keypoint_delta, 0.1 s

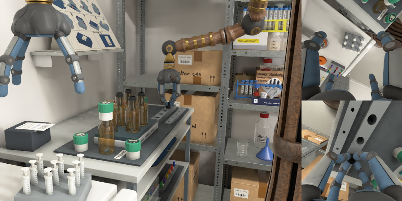R 97 331 1460, 0 100 1, -78 0 62, 20, tips 0 -19 179, 20 0 178, 1 21 179, -20 0 179. L -253 107 669, 0 100 0, 50 0 87, 195, tips 0 110 179, 110 0 179, 0 -110 179, -110 0 179. Base. Camera 398, 0 22 98, 100 -1 0

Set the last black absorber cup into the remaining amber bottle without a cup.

R499477499488499510511499492t500505497i493500497m500492496r507501497 L500500500 B500500500
